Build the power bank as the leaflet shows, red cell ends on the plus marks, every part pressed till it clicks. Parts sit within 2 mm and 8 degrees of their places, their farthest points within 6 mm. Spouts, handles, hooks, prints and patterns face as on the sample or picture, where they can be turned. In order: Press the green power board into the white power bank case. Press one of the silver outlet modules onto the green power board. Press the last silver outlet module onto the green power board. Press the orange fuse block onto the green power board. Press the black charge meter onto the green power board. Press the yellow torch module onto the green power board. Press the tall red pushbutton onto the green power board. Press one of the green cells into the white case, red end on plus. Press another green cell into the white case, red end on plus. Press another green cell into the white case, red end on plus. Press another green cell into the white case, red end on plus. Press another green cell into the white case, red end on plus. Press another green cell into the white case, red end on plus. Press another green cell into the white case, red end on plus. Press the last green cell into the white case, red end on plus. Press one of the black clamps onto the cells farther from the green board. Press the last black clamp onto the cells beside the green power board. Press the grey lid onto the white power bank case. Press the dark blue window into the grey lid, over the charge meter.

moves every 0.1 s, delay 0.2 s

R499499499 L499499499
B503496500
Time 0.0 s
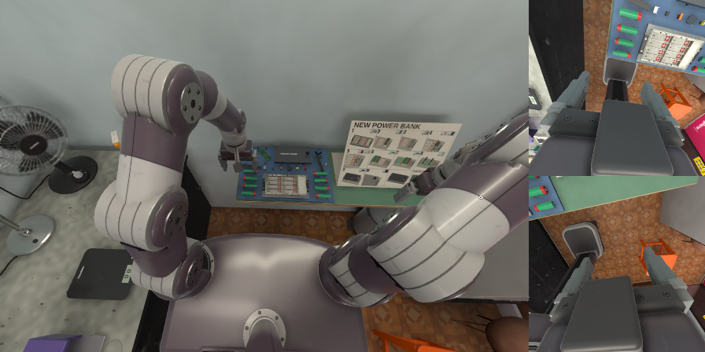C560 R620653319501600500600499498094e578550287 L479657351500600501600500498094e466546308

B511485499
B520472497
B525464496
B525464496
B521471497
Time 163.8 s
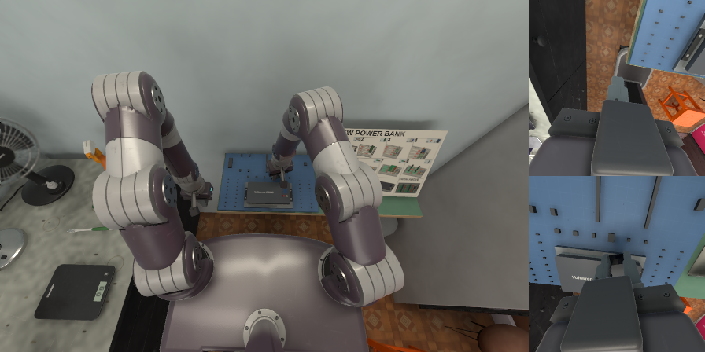C560 R514694364495599514593500536025e526573330 L443687330500600501600500499000e444560322

R512500478500453500500
R511500477500452500500
R510501479500456500500
R508502484500467500500
R506503490500479499500
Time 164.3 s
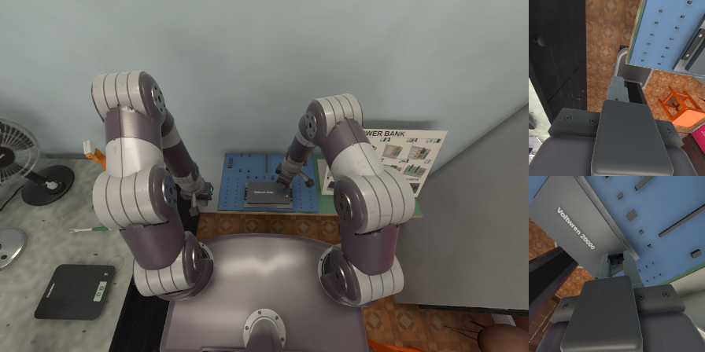C560 R520694354487599506537499593025e534573324 L443687330500600501600500499000e444560322

R503502495500489499500
R501501497
hold
hold
R501501499
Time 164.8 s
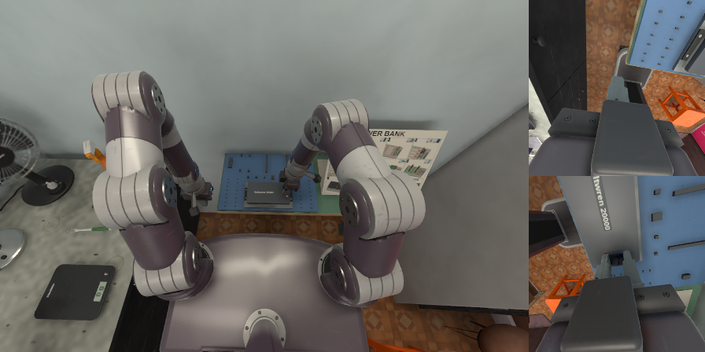C560 R522695349486599501502499600025e536574322 L443687330500600501600500499000e444560322

R501502500
R501502500
R501503500500499501500
R501504500
R501504499500500500500
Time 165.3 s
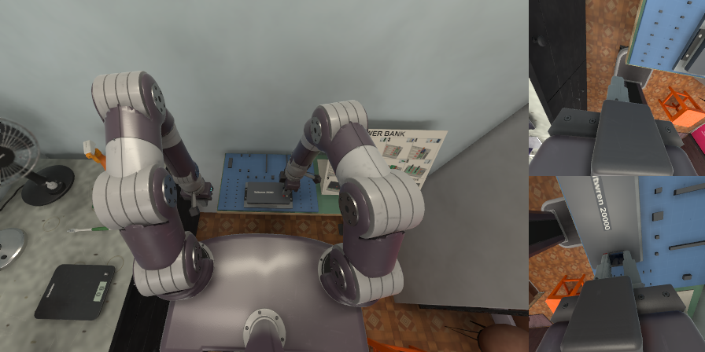C560 R522696349486599501502499600025e536575323 L443687330500600501600500499000e444560322

R500502499
R500501499500500500510
R500500499500500500506
hold
R501497499
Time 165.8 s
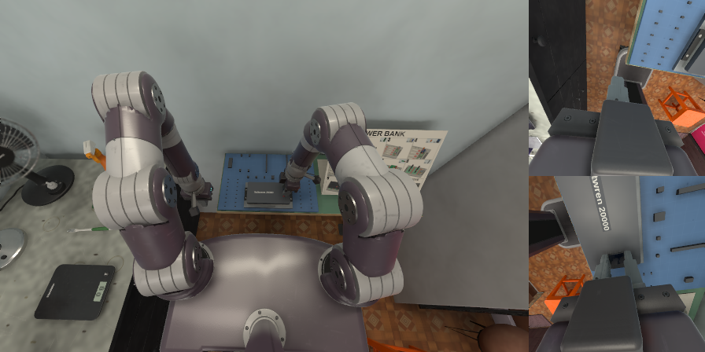C560 R523698350486599501501499600035e536577323 L443687330500600501600500499000e444560322

R501495499500500499500
R501497499500500492500
R501500498499500486500
R499500499500500490500
R500500500
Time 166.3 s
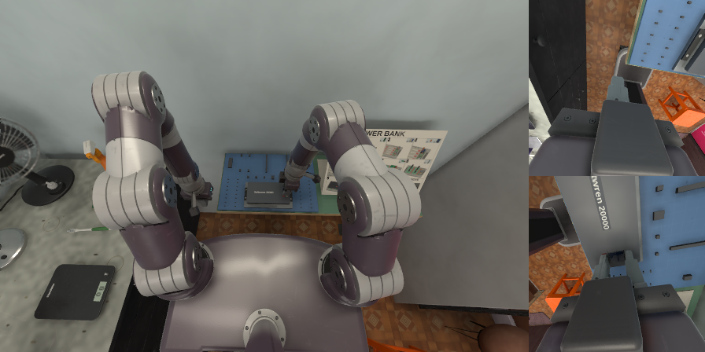C560 R523697350491600501501499600031e534575324 L443687330500600501600500499000e444560322

hold
hold
R501500499500500500469
hold
hold
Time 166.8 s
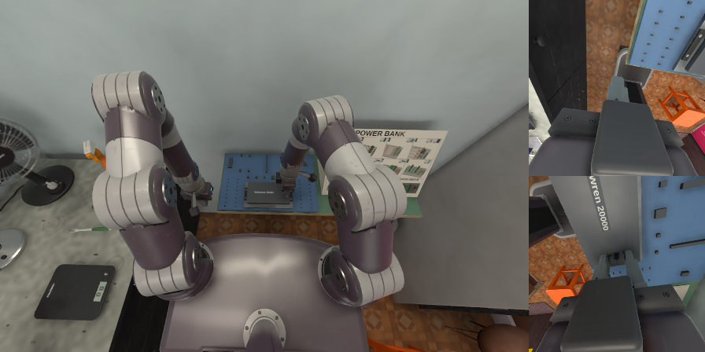C560 R523697350500600501501499600031e530575326 L443687330500600501600500499000e444560322

hold
hold
R501500498
R501502499
R500504499
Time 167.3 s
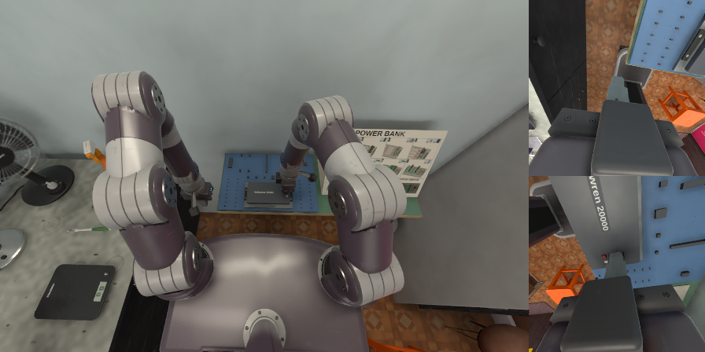C560 R523697350500600501501499600000e530575326 L443687330500600501600500499000e444560322

R500506499
R500509499
R500511499
R500511499
hold
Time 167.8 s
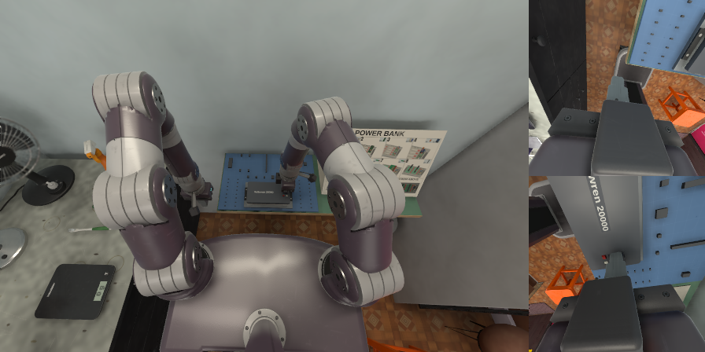C560 R523698351500600501501499600000e530576327 L443687331500600501600500499000e444561323

hold
R500505499
R500500499
R500497499
R501493498500501500500
R507483494500507500500
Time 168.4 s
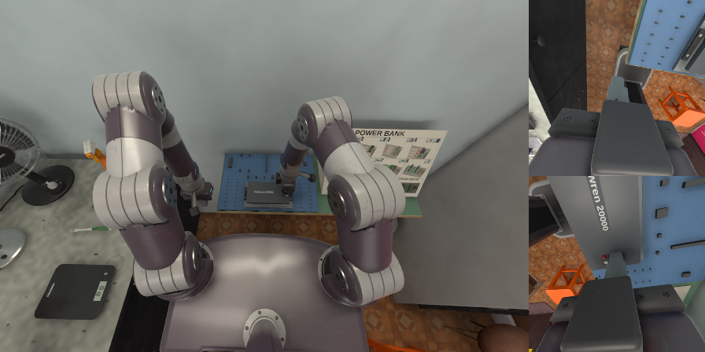C560 R523698350500600501501499600000e530576326 L443687330500600501600500499000e444560323

R515474489500514500540
R526470483500525500540
R536472477500536500540
R543481473500543500540
R546489471499546500534e531485491
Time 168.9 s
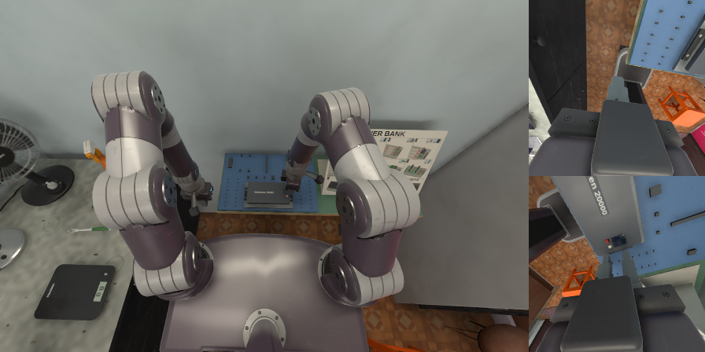C560 R529688346500600501523499597037e535566321 L443687330500600501600500499000e444560322

R547495470499548500500e533491493
R547499470499548499500e534495493
R544500471499545499500e534497493 Le500500499
R539499474500540499500e531499489
R530500480500530499500e524500488
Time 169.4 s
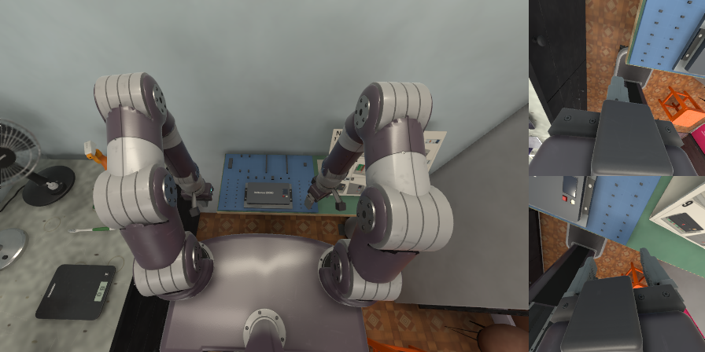C560 R553684331499600501589500546080e552559315 L443688330500600501600500499000e444561323

R520500487500520500500e515501489 Le500500502
R510500493499510500500e508501493
R503500497e503501498
R500500498500501499500e500501500
Re500500500
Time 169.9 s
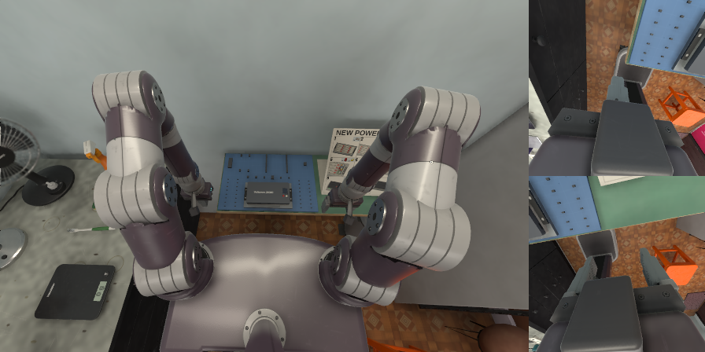C560 R567683323500600501600500499080e563557309 L443687330500600501600500499000e444560323

R500499498500500500500
hold
hold
hold
hold
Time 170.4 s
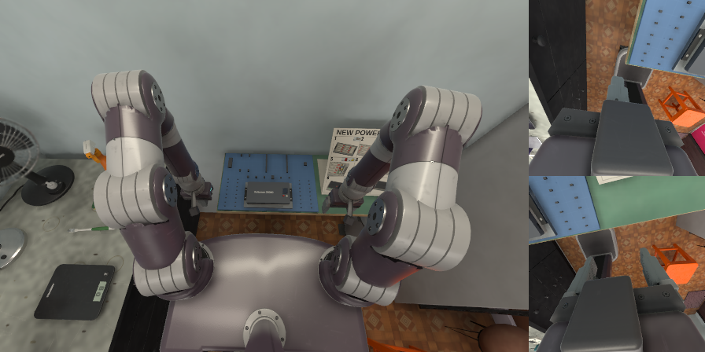C560 R567683322500600500600500498080e563557309 L443687330500600501600500499000e444560323

hold
hold
hold
hold
hold
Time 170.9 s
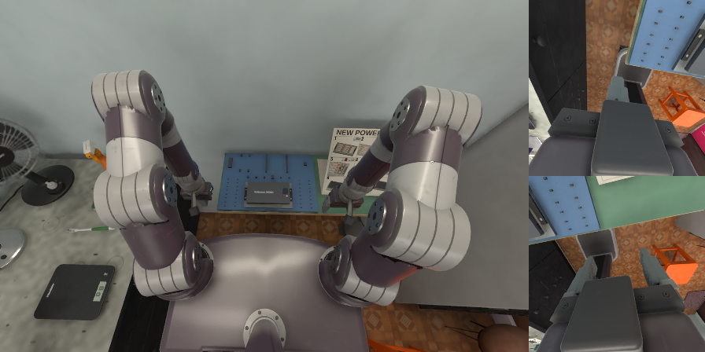C560 R567683322500600500600500499080e563557309 L443687330500600501600500499000e444560323

hold
hold
hold
hold
hold
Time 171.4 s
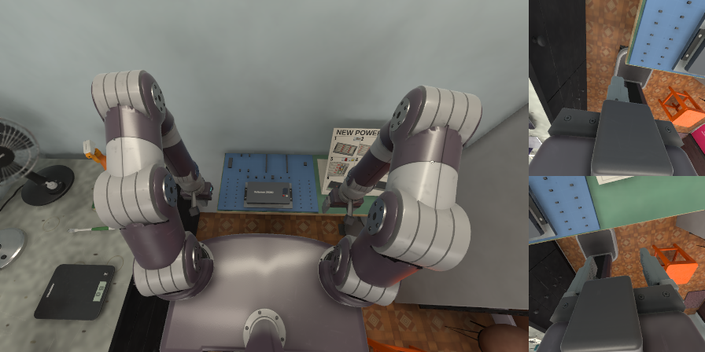C560 R567683322500600500600500499080e563557309 L443687330500600501600500499000e444560323

done
